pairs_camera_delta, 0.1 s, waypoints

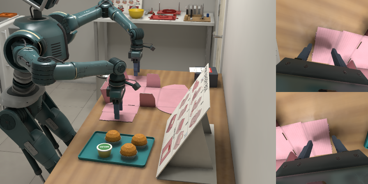R -82 84 1626, 1 90 44, -13 44 -89, 66. L -7 -109 2099, -1 95 32, -14 32 -94, 66. Base. Camera 723, 0 -93 -38

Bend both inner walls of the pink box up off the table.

R: position x=-1 y=+17 z=+3 rotation rx=+0.0 ry=+0.0 rz=+0.1 | L: position x=+0 y=+15 z=+10 rotation rx=+0.2 ry=+0.0 rz=+0.2 | base forward=+0 left=+0 turn_left=+0.0
